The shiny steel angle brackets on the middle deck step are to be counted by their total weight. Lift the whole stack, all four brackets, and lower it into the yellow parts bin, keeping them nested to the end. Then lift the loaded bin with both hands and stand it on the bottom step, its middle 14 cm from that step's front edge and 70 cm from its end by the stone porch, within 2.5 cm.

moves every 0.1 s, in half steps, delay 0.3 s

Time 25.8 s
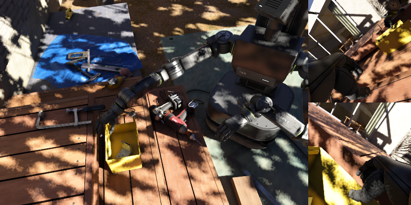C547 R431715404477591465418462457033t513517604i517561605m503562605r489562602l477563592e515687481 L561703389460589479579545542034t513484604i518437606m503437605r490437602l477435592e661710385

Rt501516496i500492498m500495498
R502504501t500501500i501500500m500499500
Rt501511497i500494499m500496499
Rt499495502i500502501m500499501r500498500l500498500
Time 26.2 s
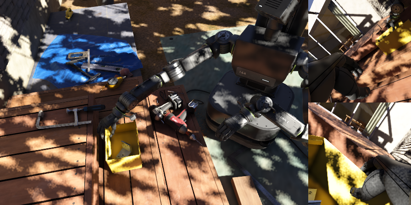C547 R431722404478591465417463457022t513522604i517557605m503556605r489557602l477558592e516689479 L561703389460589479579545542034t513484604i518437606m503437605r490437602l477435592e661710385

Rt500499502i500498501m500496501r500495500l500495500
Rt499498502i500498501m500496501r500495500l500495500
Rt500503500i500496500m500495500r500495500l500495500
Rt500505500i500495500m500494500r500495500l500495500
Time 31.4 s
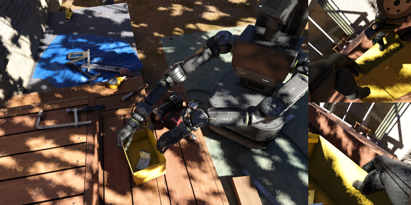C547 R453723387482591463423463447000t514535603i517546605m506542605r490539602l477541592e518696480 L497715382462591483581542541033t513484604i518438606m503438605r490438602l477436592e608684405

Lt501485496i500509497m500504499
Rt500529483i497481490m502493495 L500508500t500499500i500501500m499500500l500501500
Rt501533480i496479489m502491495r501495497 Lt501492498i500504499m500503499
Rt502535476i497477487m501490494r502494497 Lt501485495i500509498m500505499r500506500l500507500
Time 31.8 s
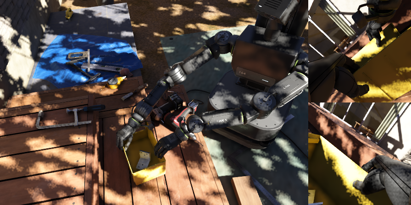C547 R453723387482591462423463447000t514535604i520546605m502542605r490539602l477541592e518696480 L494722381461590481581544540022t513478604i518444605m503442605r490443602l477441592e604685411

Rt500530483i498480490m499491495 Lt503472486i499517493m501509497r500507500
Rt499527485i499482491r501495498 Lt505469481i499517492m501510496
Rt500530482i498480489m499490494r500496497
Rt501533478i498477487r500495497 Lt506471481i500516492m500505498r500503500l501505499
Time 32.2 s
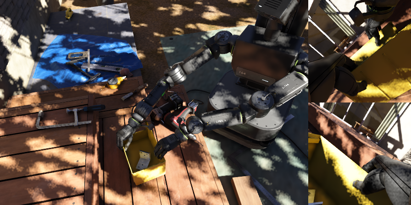C547 R453723387482591463423463447000t514535603i518546605m507542605r490539601l477541592e518696480 L494723381461590481581544540007t513469602i518452604m503446604r490445602l477444592e603685412

Rt501530482i499479489m501491494 Lt506471482i500517492m500505499r500504500
Rt501533479i498478488m497488493 Lt506470481m500506499
Rt501534477i498477487m497487492r502494497 Lt506469480i500519491m500507498r501507497
Lt506468479i500519490r501508497
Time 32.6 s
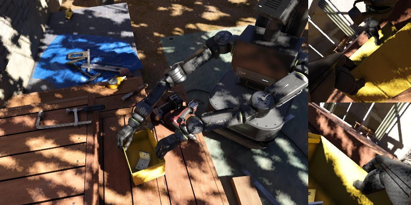C547 R453723387482591463423463447000t514535603i518546605m507543605r490539601l477541592e518696480 L494723381461590481581543539000t513465601i516455603m504452602r489451603l477445592e603685412

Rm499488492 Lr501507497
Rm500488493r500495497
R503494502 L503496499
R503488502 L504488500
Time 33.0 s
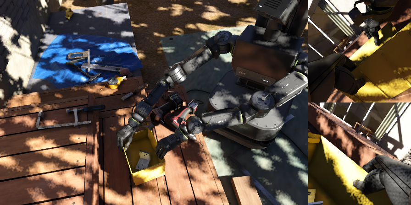C547 R453723387482591463423463447000t514536603i517546605m504542605r491539602l477541592e518696480 L494723381461590481581543539000t512465601i517456604m504454603r490452603l477446592e603685412

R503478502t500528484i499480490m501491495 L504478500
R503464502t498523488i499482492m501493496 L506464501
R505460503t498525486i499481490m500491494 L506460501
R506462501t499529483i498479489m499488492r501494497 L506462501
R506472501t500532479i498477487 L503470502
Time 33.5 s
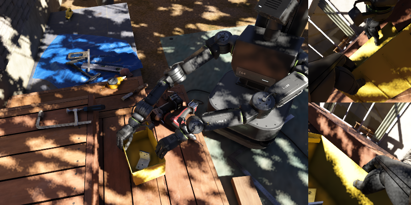C547 R453722387482591463423463447000t514536603i517546605m504543605r490539602l477541592e517696481 L494722381461590481581543539000t512465601i517456604m504454603r490452603l477446592e604684411

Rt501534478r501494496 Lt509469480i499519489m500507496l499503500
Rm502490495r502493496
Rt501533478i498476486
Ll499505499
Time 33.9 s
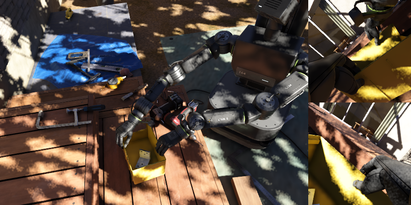C547 R454716387482591463423463447000t514536603i518546605m502542605r489539602l477541592e516694481 L495716381461590481581543540000t511464601i517456604m504453603r490452603l477446592e606682408

hold
R503496502 L503496502
R509496501 L509494501
R518496502 L517492499
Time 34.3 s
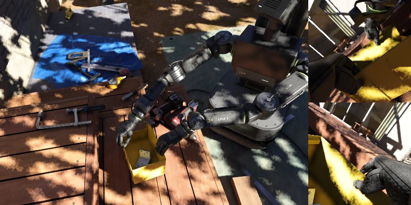C547 R454715387482591463424463447000t514536603i518546605m501542605r490539602l477541592e516694481 L495716381461590481581543540000t511464601i517456604m503453603r490452603l476447592e606682408

R533494499500502500500 L531490496500500500500
R549492500500504500500 L546488493500502500500
R569492498500504500500t500532479m503490494r501494496 L566486492501504503500e568504424
R586492497500506500500 L585486489501504503500t510469480i499519489m500508496e586506417
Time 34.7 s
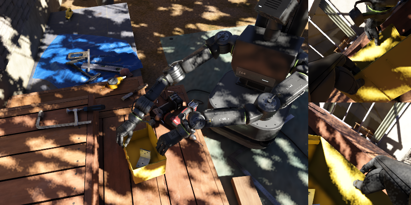C547 R455715387482591463423463447000t514536603i518546605m501542605r490539602l477541592e516694482 L496715381461590481581543539000t511464601i517456604m503453603r490452603l476447592e607682406

R601496496500506500500 L600490486502504501500e598504417
R611498496500506500500 L607492486500506500500e606506424
R615500496500506500500t499532479m502489493 L613494485500506500500e607504432
R618500495500508500500 L615496484500506500500e609502441
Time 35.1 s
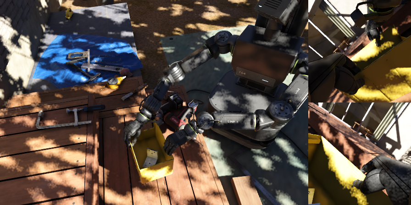C547 R464714387481591463422463449000t514536603i518547605m502542605r490539601l477541592e516698485 L505713379460590482582544537000t511465601i517456604m503454603r490452603l476447592e617683394

R616504494500508500500 L614498483502506501500e611500449
R614508495500508500500 L611504484502506501500e608500458
R605522494500506500500m500488492 L603518481502506501500
R595536491502506501500 L593532480500506500500t511469479m502508495
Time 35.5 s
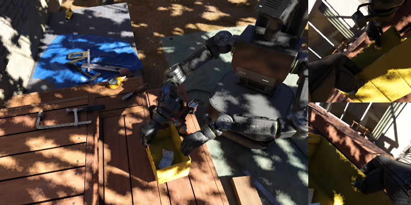C547 R483715386480591464420463452000t514536603i518547605m504543605r489539601l477541592e518703487 L523713377460590483583544534000t511465602i517457604m502454603r490452603l476447592e635684382

R581556487502506501500e530530478 L579552476500506500500
R568570485500508500500e533532478 L565568474500506500500
R553588486500506500500e534536483 L551586475502506501500
R542598486500506500500e536538487 L538598476
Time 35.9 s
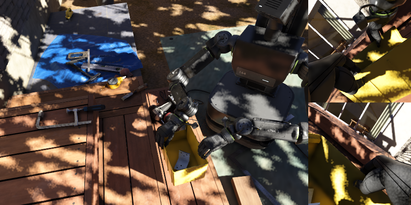C547 R501718385478591465418463456000t514536603i518547605m503542605r489539601l477541592e522708484 L541715374459590485585543531000t511465602i517457604m503454603r490452603l476447592e653686377

R529604487e534536490 L527602479499502502500
R522602490e532534494 L521600485499502502500
R516594493501502503500e528528496 L515592491
R509584496 L510582495
